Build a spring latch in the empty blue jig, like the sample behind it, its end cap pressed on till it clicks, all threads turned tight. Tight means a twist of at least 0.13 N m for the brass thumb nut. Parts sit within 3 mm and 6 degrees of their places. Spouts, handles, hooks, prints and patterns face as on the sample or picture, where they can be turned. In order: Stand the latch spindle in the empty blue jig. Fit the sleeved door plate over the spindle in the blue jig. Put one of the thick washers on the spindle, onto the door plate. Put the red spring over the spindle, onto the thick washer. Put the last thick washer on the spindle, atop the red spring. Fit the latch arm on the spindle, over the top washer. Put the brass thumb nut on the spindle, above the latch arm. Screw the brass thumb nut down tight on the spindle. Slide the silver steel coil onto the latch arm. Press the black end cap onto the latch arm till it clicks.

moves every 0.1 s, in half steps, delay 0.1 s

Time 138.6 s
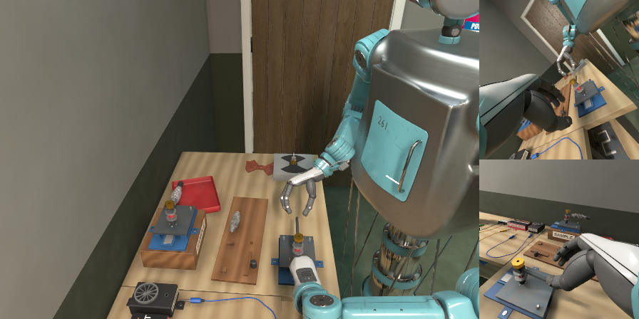C532 R537673456482577439402490516032t515523624i524570625m506571625e603631546 L528670388495590544512544411033t515477624i524429626m506430625e599627342

R503522521485504503500
R501512508
hold
hold
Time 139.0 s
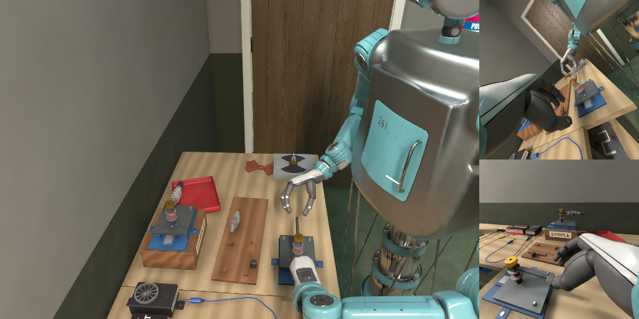C532 R537676459480572434402490519032t515523624i524570625m506571625e607629547 L528670388495590544512544411033t515477624i524429626m506430625e599627342

hold
R501512498502500501500t500503500i500498500m500497500 L503498515495486496500
R503524497504500501500t500504500i500496500m500496500 L505496531494474492500
R504530498 L508494539492466491500
R503528497504500501500t500504499i500499500m500498499 L507494541492464491500
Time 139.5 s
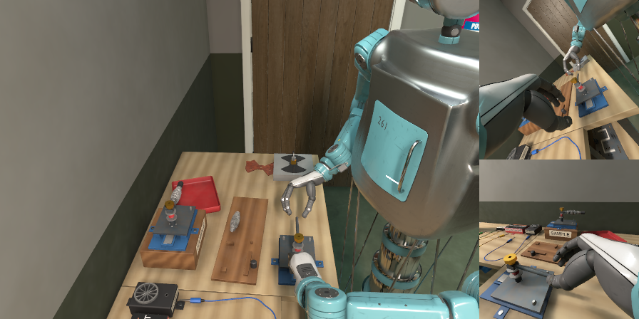C532 R537678458480573435402489519028t515525624i524569625m506568625e608630546 L529670390493591541521542411033t515477624i524429626m506430625e603627341

R501524498t500501500i500499500m500499500e499508492 L506494542492462491500
R500518500 L506494542492462491500
L507494541492462491500
R500502500 L506492542491464489500
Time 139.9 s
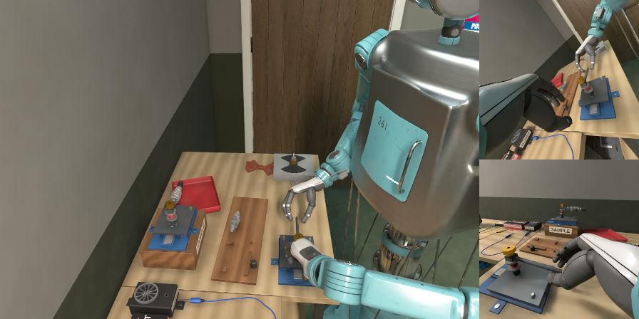C532 R538684458479574436402489519024t515528624i524567625m506566625e609632544 L530669400489594532549533419033t515477624i524429626m506430625e612629340

L506492542491464489500
L506494542492462491500
L506496542492462491500
L506494542491462489500
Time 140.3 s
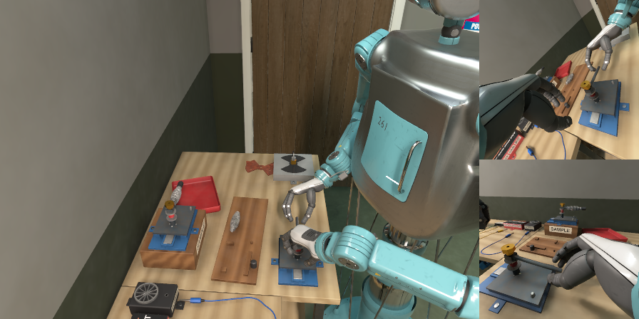C532 R538684458479574436402489519024t515528624i524566625m506566625e609632544 L532667408489597523571524433033t515477624i524429626m506430625e615634346

L504494541489462491500e510540574
L504494541489462491500
L503494539489462491500
L503494539491462489500
